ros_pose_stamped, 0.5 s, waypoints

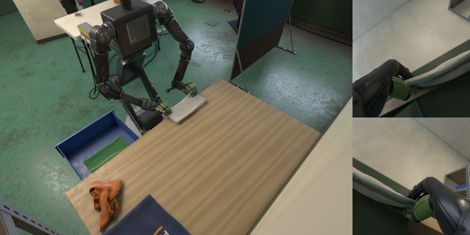R 463 -106 809, 96 14 -26, 26 -1 97, 20, tips 15 21 124, 21 55 126, 4 56 126, -12 55 122, -28 91 109. L 461 111 809, 95 -14 -27, -27 0 -96, 11, tips 15 -31 125, 21 -56 126, 4 -58 127, -13 -56 122, -28 -57 109. Base. Camera 1214 -683 1849, -50 42 -76, 68 73 -5
right_pose: {position: {x: 0.4635, y: -0.1060, z: 0.8093}, orientation: {x: 0.531, y: 0.589, z: 0.471, w: 0.387}}
right_gripper: {position: 0.0200}
right_thumb: {thumb_x: 0.0154, thumb_y: 0.0207, thumb_z: 0.1241}
right_index: {index_x: 0.0211, index_y: 0.0550, index_z: 0.1255}
right_middle: {middle_x: 0.0043, middle_y: 0.0563, middle_z: 0.1257}
right_ring: {ring_x: -0.0123, ring_y: 0.0554, ring_z: 0.1219}
right_little: {little_x: -0.0276, little_y: 0.0906, little_z: 0.1087}
left_pose: {position: {x: 0.4611, y: 0.1113, z: 0.8088}, orientation: {x: -0.531, y: 0.593, z: -0.465, w: 0.387}}
left_gripper: {position: 0.0111}
left_thumb: {thumb_x: 0.0150, thumb_y: -0.0309, thumb_z: 0.1251}
left_index: {index_x: 0.0213, index_y: -0.0565, index_z: 0.1265}
left_middle: {middle_x: 0.0038, middle_y: -0.0576, middle_z: 0.1268}
left_ring: {ring_x: -0.0126, ring_y: -0.0557, ring_z: 0.1223}
left_little: {little_x: -0.0279, little_y: -0.0574, little_z: 0.1094}
base: {forward: 0.0000, left: 0.0000, turn_left: 0.000}

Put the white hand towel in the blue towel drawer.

right_pose: {position: {x: 0.4623, y: -0.1059, z: 0.8102}, orientation: {x: 0.533, y: 0.590, z: 0.468, w: 0.384}}
right_gripper: {position: 0.0089}
right_thumb: {thumb_x: 0.0154, thumb_y: 0.0250, thumb_z: 0.1236}
right_index: {index_x: 0.0212, index_y: 0.0472, index_z: 0.1248}
right_middle: {middle_x: 0.0042, middle_y: 0.0477, middle_z: 0.1252}
right_ring: {ring_x: -0.0124, ring_y: 0.0475, ring_z: 0.1219}
right_little: {little_x: -0.0272, little_y: 0.0909, little_z: 0.1088}
left_pose: {position: {x: 0.4603, y: 0.1115, z: 0.8098}, orientation: {x: -0.531, y: 0.593, z: -0.465, w: 0.387}}
left_gripper: {position: 0.0000}
left_thumb: {thumb_x: 0.0186, thumb_y: -0.0667, thumb_z: 0.1108}
left_index: {index_x: 0.0192, index_y: -0.0336, index_z: 0.1182}
left_middle: {middle_x: 0.0044, middle_y: -0.0424, middle_z: 0.1210}
left_ring: {ring_x: -0.0128, ring_y: -0.0476, ring_z: 0.1215}
left_little: {little_x: -0.0271, little_y: -0.0484, little_z: 0.1095}
